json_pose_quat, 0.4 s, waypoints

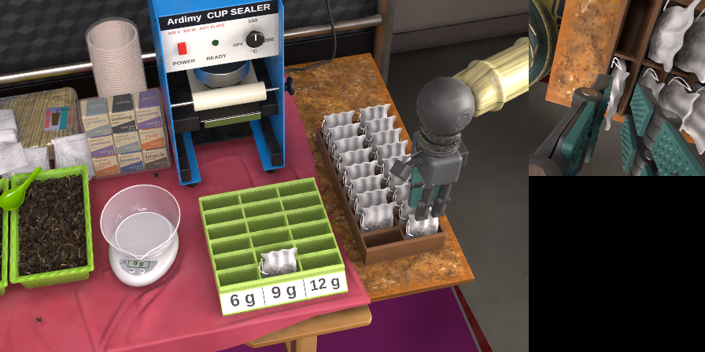R 483 -333 114, 1 0 -100, 68 -73 0, 20. Base. Camera 235 639 1274, 34 -58 -74, -87 -48 -2
{"arm": {"position": [0.483, -0.333, 0.114], "rotation": [0.001, 0.930, 0.368, 0.003], "gripper": 0.020}, "base": [0.000, 0.000, 0.000]}

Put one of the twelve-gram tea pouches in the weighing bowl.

{"arm": {"position": [0.483, -0.334, 0.075]}}
